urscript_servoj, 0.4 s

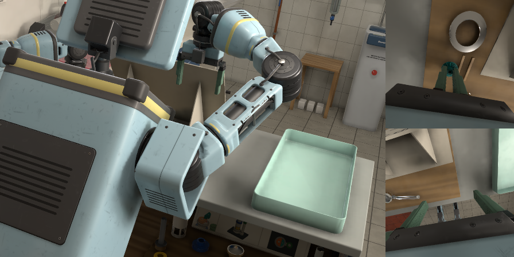R joints 157 29 -93 91 -59 103 -115, 482 -130 261, 0 0 -100, 0 -100 0, 110. L joints 128 54 -90 91 93 -93 37, 564 341 45, 0 -1 -100, 0 -100 1, 15. Torso joints 314. Base. Camera -877 -585 754, 87 29 -40, 37 -92 13
servoj([2.7466, 0.5078, -1.6232, 1.5961, -1.0368, 1.7895, -2.0066]) # right
rq_move(0) # right
servoj([2.2301, 0.9371, -1.5781, 1.5824, 1.6214, -1.6210, 0.6465]) # left
rq_move(221) # left
set_torso([0.314])
set_base([0.000, 0.000, 0.0000])

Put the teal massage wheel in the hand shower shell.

servoj([2.7429, 0.5086, -1.6252, 1.5988, -1.0386, 1.7860, -2.0063]) # right
servoj([2.3046, 0.9453, -1.5467, 1.7309, 1.6873, -1.6998, 0.7946]) # left
rq_move(233) # left
set_torso([0.315])
set_base([0.000, 0.000, 0.0002])
